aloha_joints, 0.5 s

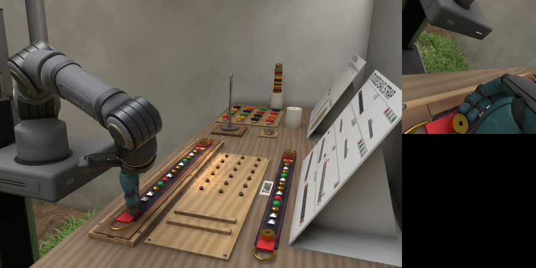R joints 49 60 36 53 -8 103 -140, 453 -201 816, 0 1 -100, -50 87 1, 26, tips 12 20 104, 20 58 105, 5 59 105. Torso joints 432. Base. Camera 778 -741 1140, -32 91 -28, 94 33 1
[0.851, 1.054, 0.624, 0.926, -0.137, 1.804, -2.451, 0.32, 0.012, 0.020, 0.104, 0.020, 0.058, 0.105, 0.005, 0.059, 0.105, 0.432, 0.000, 0.000, 0.000]

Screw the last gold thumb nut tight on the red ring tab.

[0.846, 1.059, 0.620, 0.922, -0.141, 1.805, -2.450, 0.20, 0.012, 0.025, 0.104, 0.020, 0.053, 0.105, 0.005, 0.054, 0.105, 0.432, 0.000, 0.000, 0.000]
